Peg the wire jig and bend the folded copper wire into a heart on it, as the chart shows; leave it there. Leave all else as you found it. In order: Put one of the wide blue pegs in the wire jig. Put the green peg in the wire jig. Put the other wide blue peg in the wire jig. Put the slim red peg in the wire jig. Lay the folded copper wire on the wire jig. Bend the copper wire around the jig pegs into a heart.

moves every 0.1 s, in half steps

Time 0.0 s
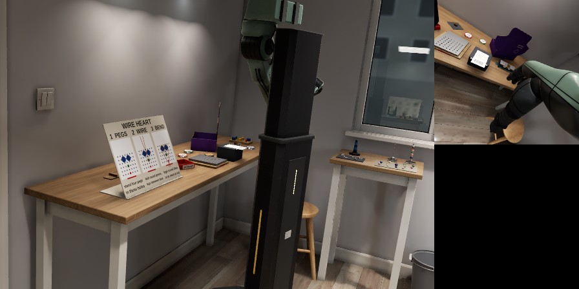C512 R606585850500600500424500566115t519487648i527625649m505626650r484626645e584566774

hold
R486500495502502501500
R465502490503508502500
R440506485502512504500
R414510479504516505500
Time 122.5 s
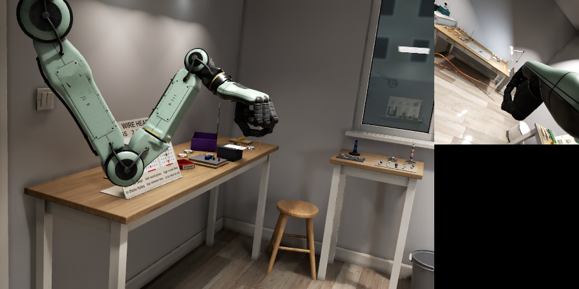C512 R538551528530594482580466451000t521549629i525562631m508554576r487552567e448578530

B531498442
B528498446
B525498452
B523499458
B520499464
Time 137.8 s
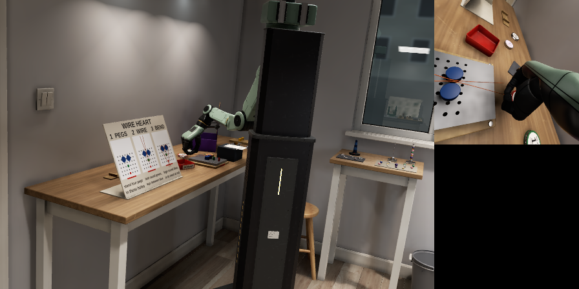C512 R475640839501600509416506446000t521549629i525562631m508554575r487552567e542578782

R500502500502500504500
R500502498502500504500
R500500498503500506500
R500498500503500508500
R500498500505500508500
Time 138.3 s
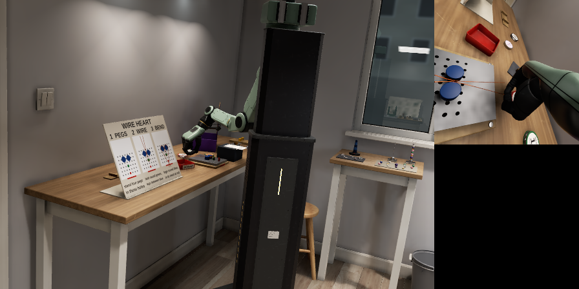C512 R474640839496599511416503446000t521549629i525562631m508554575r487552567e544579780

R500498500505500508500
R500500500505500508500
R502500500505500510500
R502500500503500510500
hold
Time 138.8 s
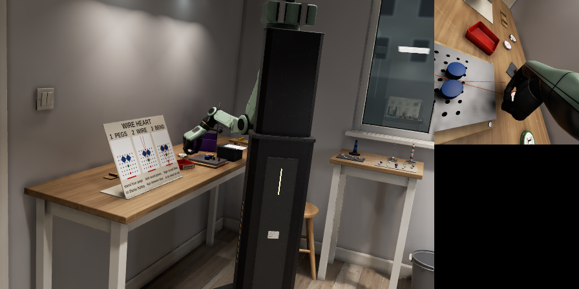C512 R474640839488598515416498446000t521549629i525562631m508554575r487552567e547581777

hold
hold
hold
Rt502508495i501493495m500500502r500499503
Rt502498498i500503498m500498508r500497507
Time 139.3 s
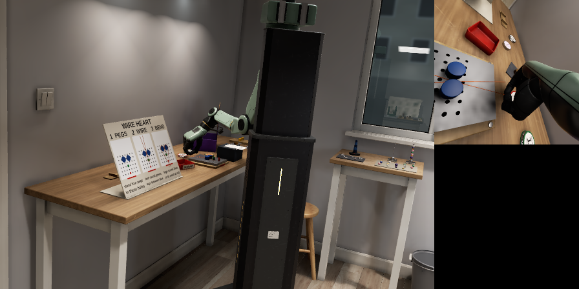C512 R474640839488598515416498446000t521549629i525562631m508554576r487552567e547581777

Rt501492500i499510500m500499512r500499509
Rt501491500i499511500m500499510r500499507
Ri499508501r500499506
Ri499502500m499500503
Rr500499503
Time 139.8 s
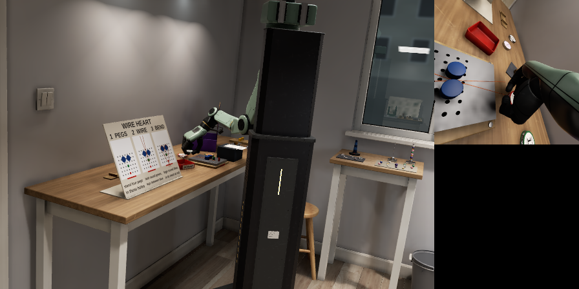C512 R474640839488598515416498446003t522541628i524573630m508552588r487549579e547581777

R500498500t500504500i500499500
R500488500t500506500i501496500m500500501
R500472500t500498500i500502500
R500458498500502500500t500494500i499504500
R500452498500506498500t500496500i499502500
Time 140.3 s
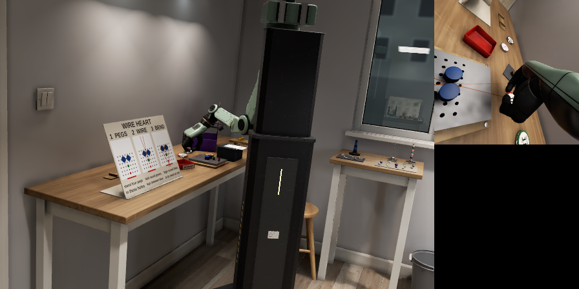C512 R474634839488598516416498447003t522541629i524573630m508552590r487548580e547581776

R501460494500518496500t500496500i499503500
R501472492498530496500
R499482490498534496500t500494500i499505500
R499484490497534494500t500499500i500501500
R501488490495536494500t500496500i500503500
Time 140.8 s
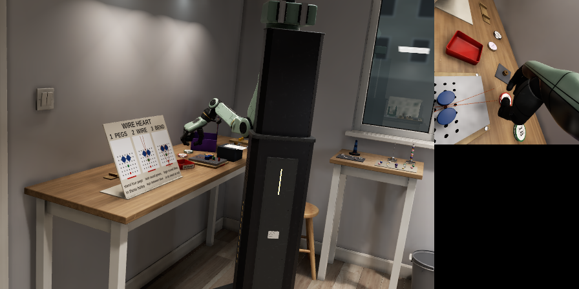C512 R475627837496599516405501470011t522535628i523578630m508552590r487548580e549584770

R501490490495536494500t500494500i499506500
R501492490497534494500t500491501i499509500
R499492490498534496500t500489501i499511500
R499492490496534496500t497489506i498511505
R499494490496534496500t496489511i498508509
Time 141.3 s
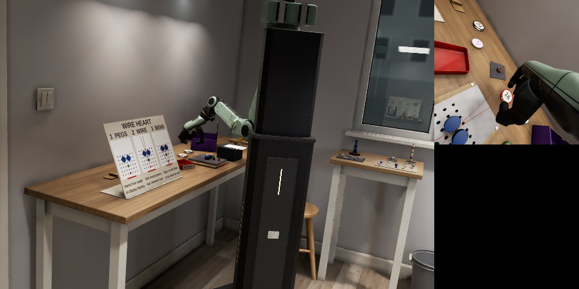C512 R475625834505599512400505501026t522525629i522588631m508552590r487548580e551586764

R499494492496536496500t497489515i497510515
R501496492496536496500t500490514i499509514
R501496490496534496500t502490509i500507509
R501498490494534497500t502491504i500510504
R501498492494534499500
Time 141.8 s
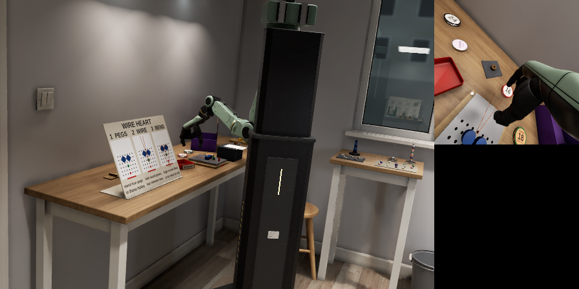C512 R475623831512599503407509537052t520507649i520604649m508552590r487548580e552587760

R501498492494536499500t500496500
R501498492494536497500
R501500492494534497500t499499500
R501500492494534499500t499499500
R501500492496536500500
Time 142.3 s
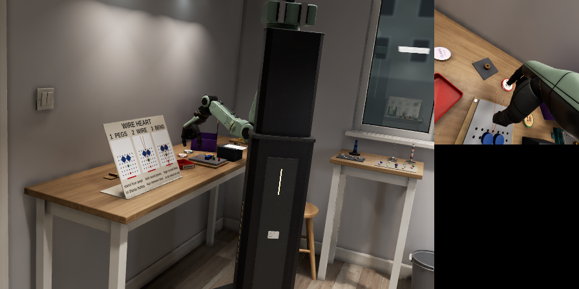C512 R476623829513599493425514565059t520503649i519610650m508552590r487548580e551588757

R501500492496536500500
R503500490494534499500
R503500492494534499500
R501500494494534501500
R501500492494536503500
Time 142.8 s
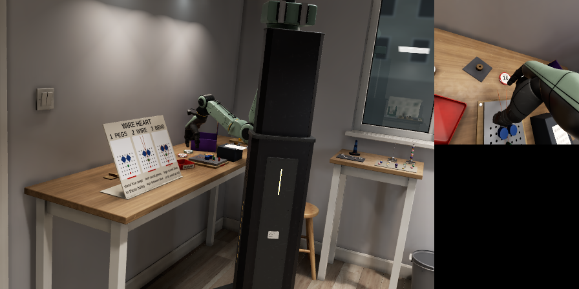C512 R476623826508598484452518586060t519502649i519610650m508552590r487548580e550588756

R503500492494536503500
R503500492494534501500
R503500492494534501500
R503500492494536503500
R503502492494536503500
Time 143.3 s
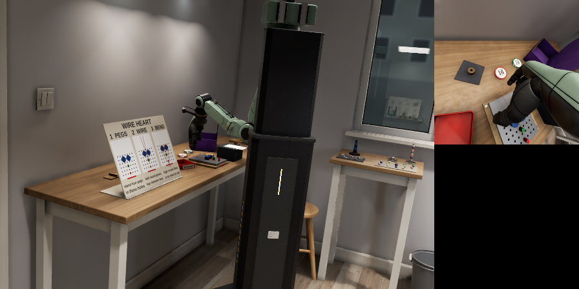C512 R477623823499597477483522596060t519502649i519610650m508552590r487548580e549588755

R505502492496536502500
R505500490496536504500
R505500490496534504500
R503500492496534504500
R503502490496536504500
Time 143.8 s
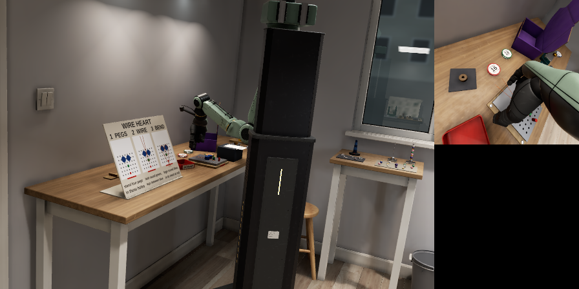C512 R478623821487596476516526595060t519502649i519610650m508552590r487548580e549588754

R503504490496536504500
R505508490496534504500
R505514492498530504500
R503520494498518502500
R500522498
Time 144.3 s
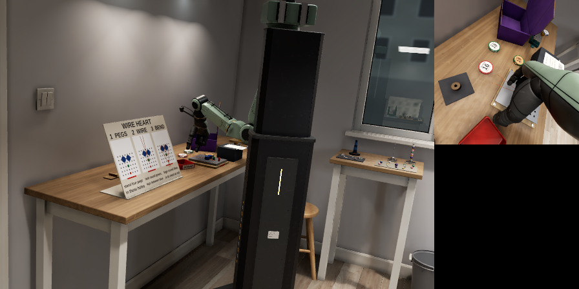C512 R478626818476595479541529586060t519502649i519610650m508552590r487548580e550588753

R500514500
R500504500500500500500
hold
hold
R500512500
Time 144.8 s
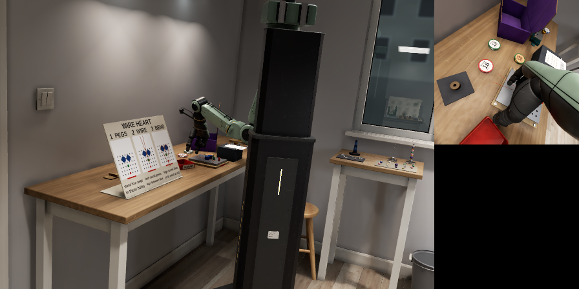C512 R478628818476595479541529586060t519502649i519610650m508552590r487548580e550588753

R500522498
R500520498
R504512502
R516506517
R529506532
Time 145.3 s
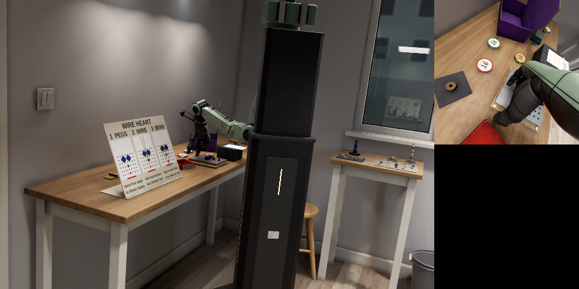C512 R480632821476595480541529587058t519502649i520607650m508552590r487548580e551588753

R539504535
R549504530i500505499
R554504517
R555504505i499506499
R556504493i499505500
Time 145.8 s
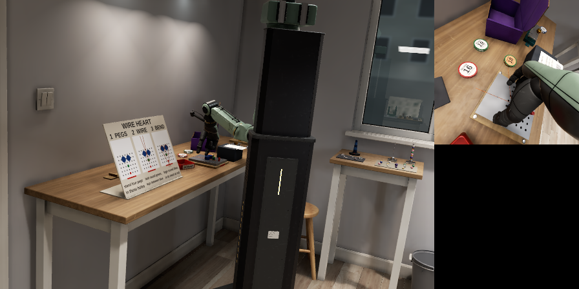C512 R493632826476595479541529587059t519502649i520609650m508552590r487548580e557589751

R553504487
R541506486i498503500
R527506488
R500506500
R479506510i498501499
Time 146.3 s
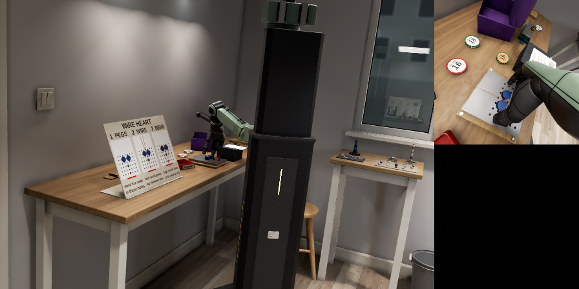C512 R499631824476595480541528587061t519502649i518611650m508552590r487548580e562590746

R479506510
Ri501500500
Ri502500500
hold
R502504498i502500501
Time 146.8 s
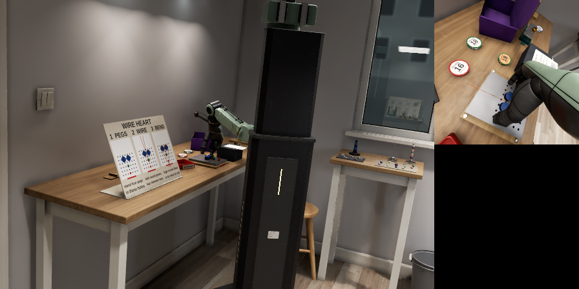C512 R498632825476595480542528586061t519502649i518611649m508552590r487548580e560590748

R519504488i502499501
R540504478i502499501
R552504471i500499500
R552504469
R531504465i499500500
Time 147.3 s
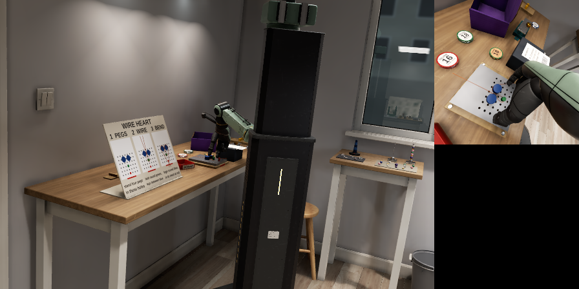C512 R508631819476595480541529587059t519502649i521609650m508552590r487548580e567591741

R507504461
R490504459
R484504459i498499500
R489504465
R496504472i499498500
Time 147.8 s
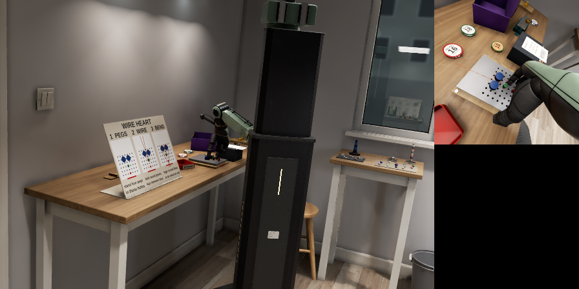C512 R506631809476595480541528587060t519502649i520611650m508552590r487548580e572591736

R499504484i499497500
R500504496
R506504518
R511500535i500497500
R509492531
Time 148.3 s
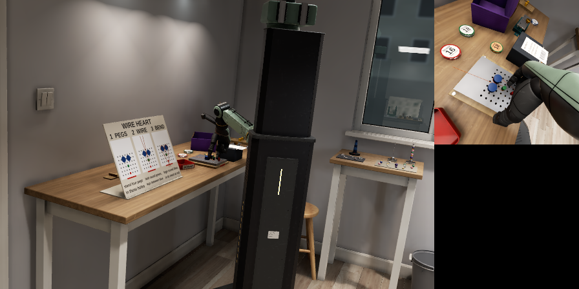C512 R507631812476595479541529586058t519502649i519607650m508552590r487548580e571591737

R502482520i500502500
R491470509i500502500
R482464504
R486478501
hold
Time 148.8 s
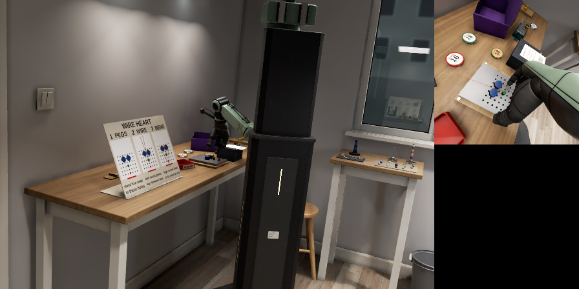C512 R505625815476595479541529586059t519502649i519609650m508552590r487548580e567591741

R500500502
hold
hold
hold
R482500502
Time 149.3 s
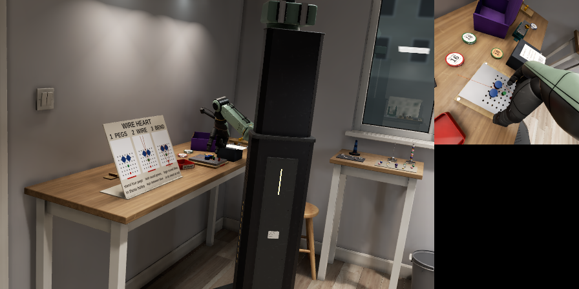C512 R505625815476595479541530586059t519502649i519609650m508552590r487548580e567591741

R464500505
R444500507
R428500508
R418500509
R418500509
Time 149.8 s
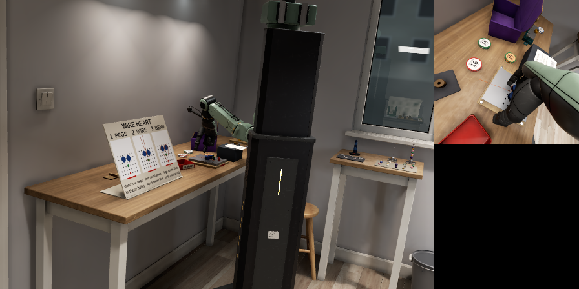C512 R486625817477595479541529586059t519502649i519609650m508552590r487548580e557590749

R436510506
R456522504
R478526502
R494526501
R502520500
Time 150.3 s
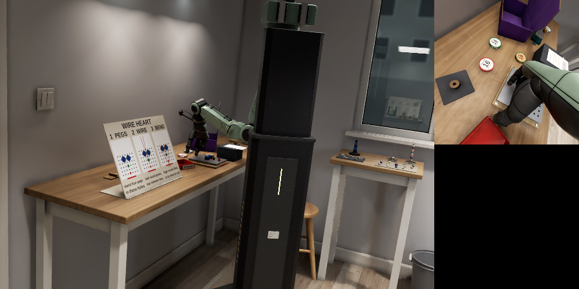C512 R478631818476595479541530586059t519502649i519609650m508552590r487548580e550588753

R502512498
R498504482
R495504462
R500504450
R509504445
